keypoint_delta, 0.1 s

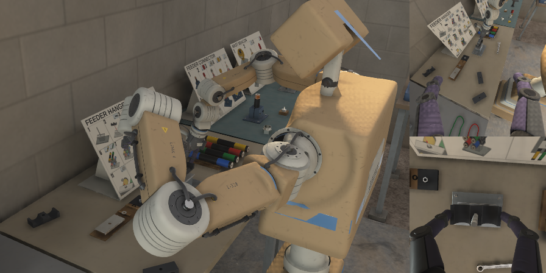R -41 804 1451, -28 95 12, 45 3 89, 86, tips 0 -55 146, 0 48 147. L -96 491 982, 6 63 77, 100 -2 -6, 126, tips 0 75 146, 0 -74 147. Base. Camera 894, 2 43 90, 100 -4 0

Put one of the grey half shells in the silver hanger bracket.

R501516501506499511492499485t500519500i500473497 L500500500 B500500500
